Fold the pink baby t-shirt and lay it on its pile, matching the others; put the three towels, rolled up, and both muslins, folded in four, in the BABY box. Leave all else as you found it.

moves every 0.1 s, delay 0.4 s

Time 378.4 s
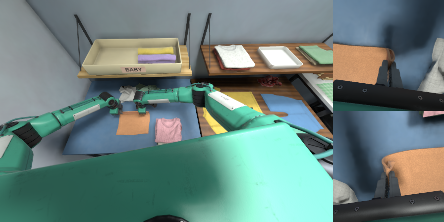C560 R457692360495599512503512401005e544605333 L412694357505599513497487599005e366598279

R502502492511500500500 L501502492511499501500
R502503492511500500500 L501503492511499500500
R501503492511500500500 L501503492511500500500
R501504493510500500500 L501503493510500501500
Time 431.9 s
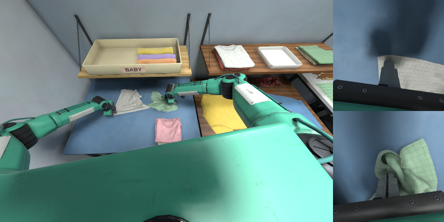C560 R508699391499597524503524403003e577596339 L396702363503598522497479598000e364597278

R512497501
R512496501
R512496501
R511497501
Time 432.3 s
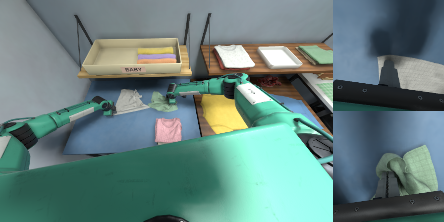C560 R511699391499597524503524403002e580596338 L396702363503598522497479598000e364597278

R509497501 L499501498499500501500
hold
hold
hold
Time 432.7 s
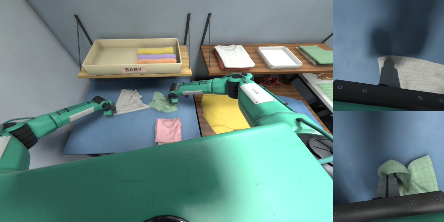C560 R515698391499597524503524403002e584595338 L396702363504598522497479598000e364597278

hold
hold
R499499499
hold
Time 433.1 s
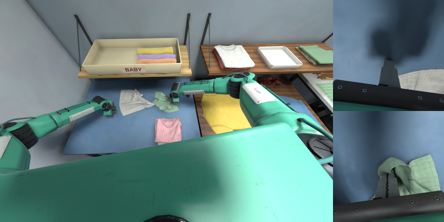C560 R518697391499597524503524403002e585594337 L396702362503598521497479598000e364597278

hold
R500499499
hold
hold
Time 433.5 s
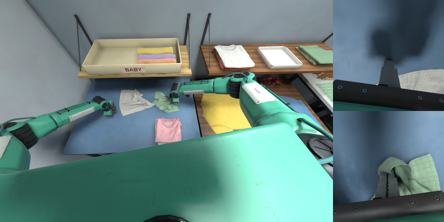C560 R517697391499597524503524403002e585594337 L396702362503598521497479598000e364597278

L508487500500500500540
L515475502500500500540
L522475505501500499540e500490508
L527483506501500499523
L532488508501501498500
L536490509501501497500
L539491510501500496500
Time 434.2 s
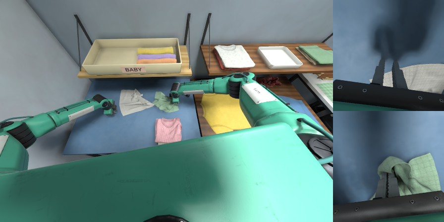C560 R517697391500597524503524403002e585594337 L399697363503598521497479598027e363595278

L540492510501500496500
L541493510502501497500
L541495510502501497500
L540496510501500497500e522505519
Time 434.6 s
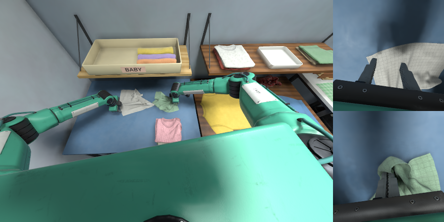C560 R517697391499597524503524403002e585594337 L412691366506597522497478598050e366594283

L537497510
L534499510
L532501508
L531503507
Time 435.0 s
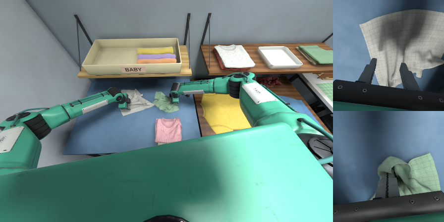C560 R517697391499597524503524403002e585594337 L430689371511596524496476597050e373597289

L531505507
L530506507
L526506506
L516504503
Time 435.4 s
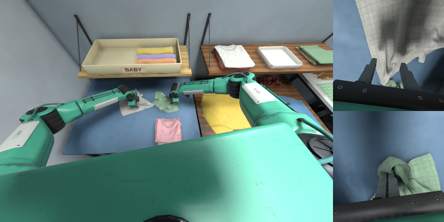C560 R517697391499597524503524403002e585594337 L445689376513596524496476597050e382599296

hold
hold
hold
hold
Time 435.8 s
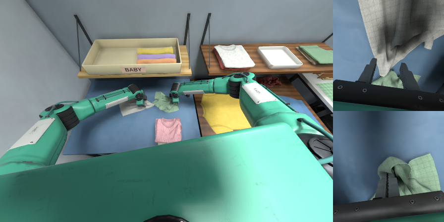C560 R517697391499597524503524403002e585594337 L457692379513596524496476597050e393603301

hold
hold
L499499499
hold
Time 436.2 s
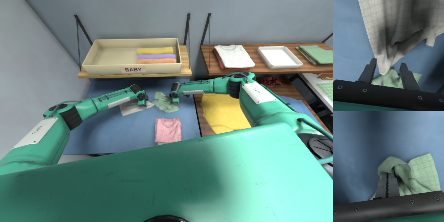C560 R517697391499597524503524403002e585594337 L459692379513596524496476597050e394603302

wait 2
L502505500497500499512
L503511501494501499500
L503513501493501500500
L503513501493500500500
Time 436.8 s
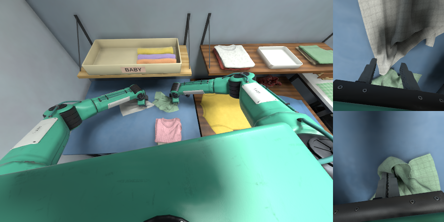C560 R517697391499597524503524403002e585594337 L459692379513596524496476597050e394603301

L503513500492500500500
L503512500493501500500
L502507500496501500500
Le507498504
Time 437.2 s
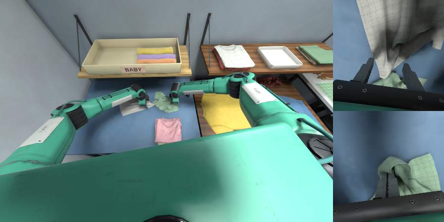C560 R517697391499597524503524403002e585594337 L460697380513598516496485599062e399605303

hold
hold
L499499499500500500460
L499500499500500500460
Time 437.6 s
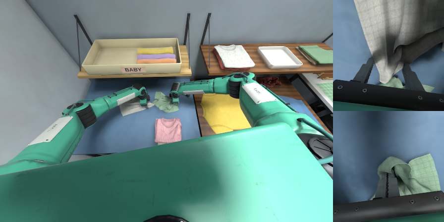C560 R517697391499597524503524403002e585594337 L461701381514599507497493600062e407607305

L500500499500500500460
L500499499501500500490
L500498499501500500495
L500498498500500500492
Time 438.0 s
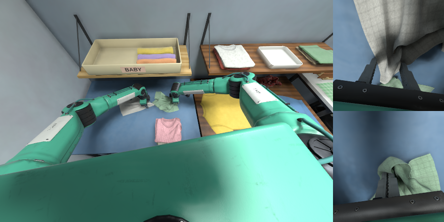C560 R517697391499597524503524403002e585594337 L461701381514599507497493600039e407606306

L500499499500500500491
L500499499500499500495
hold
hold
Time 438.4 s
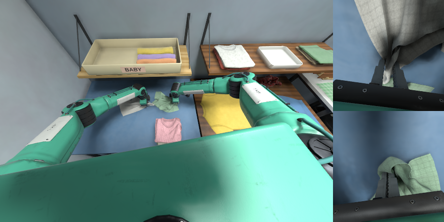C560 R517697391499597524503524403002e585594337 L461701381514599507497493600008e407606306

L499499499
hold
hold
hold
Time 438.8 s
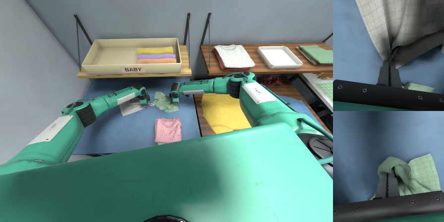C560 R517697391499597524503524403002e585594337 L461701381513599507496493600002e407606306

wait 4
L498494494505500500500
L496488489510500500500
L495485487512500500500
L496484489511499500500
L498482491510499500500
L499481492510500500500
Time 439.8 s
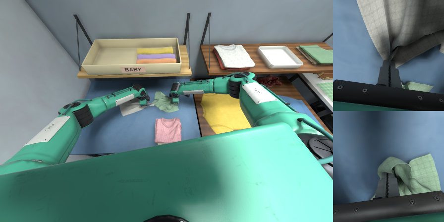C560 R517697391499597524503524403002e585594337 L460700379513598512496488599002e404606305

L498480493509500500500
L498480494508499500500
L499487497505499500500
L500495498
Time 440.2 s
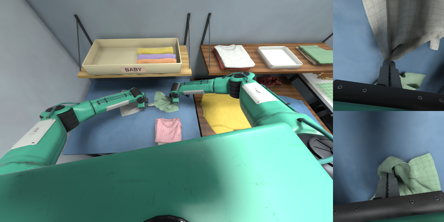C560 R517697391499597524503524403002e585594337 L459693375513595529495472596002e392603300

hold
hold
hold
hold
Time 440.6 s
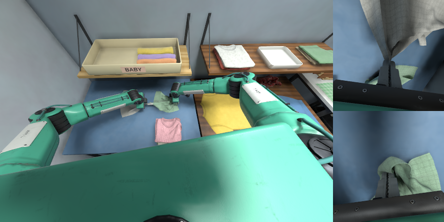C560 R517697391499597524503524403002e585594338 L458686374513592538495463593002e385602297

L496498498
L492498497
L490497497
L490497496
L490497496
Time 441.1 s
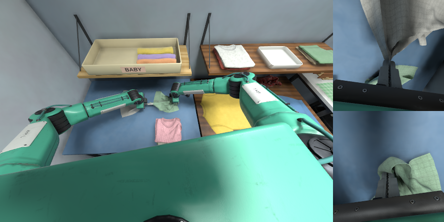C560 R517697391499597524503524403002e585594337 L458686374513592538495463593002e385602296

L490498497e495495499
L493498498
hold
hold
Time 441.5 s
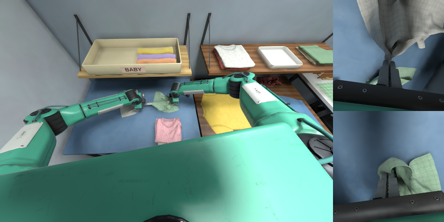C560 R517697391499597524503524403002e585594337 L455686373513592538495463593002e382601295

hold
L484496494
L473494491
L478495493
L490498496
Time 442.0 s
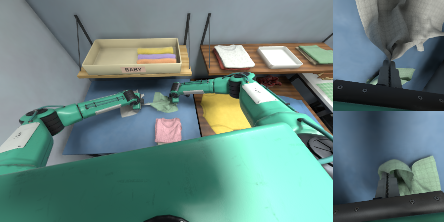C560 R516697391498597524503524403002e585594337 L453686372513592538494463593002e380600294

hold
L496499499
hold
hold
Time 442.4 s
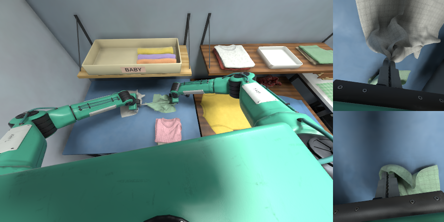C560 R516697391498597524503524403002e585594337 L446684370514592538495463593002e375598291

hold
hold
L493498498
L481496494
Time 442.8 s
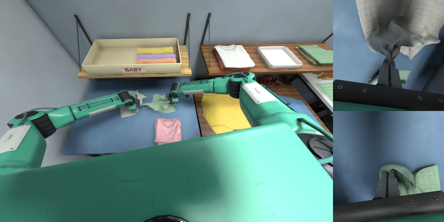C560 R516697391498597524503524403002e585594337 L446684370514592538495463593002e375598290

L470493491
L474495493
hold
hold
